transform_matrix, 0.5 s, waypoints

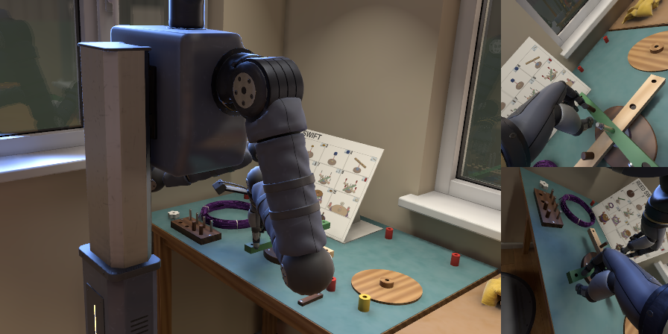R 277 17 81, 1 0 -100, 72 70 1, 9, tips 15 30 124, 15 64 126, 6 43 75, -10 40 66, -21 39 59. L 458 39 110, 7 -4 -100, -93 35 -8, 10, tips 15 -29 124, 15 -65 126, 6 -44 74, -10 -40 66, -21 -39 60. Base. Camera -588 -953 658, 63 73 -28, 76 -64 4
right matrix: -0.696 0.717 0.012 0.277 0.718 0.696 0.002 0.017 -0.007 0.010 -1.000 0.081; gripper: 0.009; thumb: 0.015 0.030 0.124; index: 0.015 0.064 0.126; middle: 0.006 0.043 0.075; ring: -0.010 0.040 0.066; little: -0.021 0.039 0.059
left matrix: -0.352 -0.933 0.074 0.458 -0.936 0.350 -0.043 0.039 0.014 -0.084 -0.996 0.110; gripper: 0.010; thumb: 0.015 -0.029 0.124; index: 0.015 -0.065 0.126; middle: 0.006 -0.044 0.074; ring: -0.010 -0.040 0.066; little: -0.021 -0.039 0.060
base: 0.000 0.000 0.000

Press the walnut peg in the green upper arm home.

right matrix: -0.697 0.717 0.005 0.277 0.717 0.697 -0.005 0.016 -0.007 0.000 -1.000 0.082; gripper: 0.010; thumb: 0.015 0.030 0.125; index: 0.015 0.065 0.125
left matrix: -0.367 -0.929 0.051 0.450 -0.930 0.366 -0.030 0.049 0.009 -0.058 -0.998 0.126; thumb: 0.015 -0.030 0.124
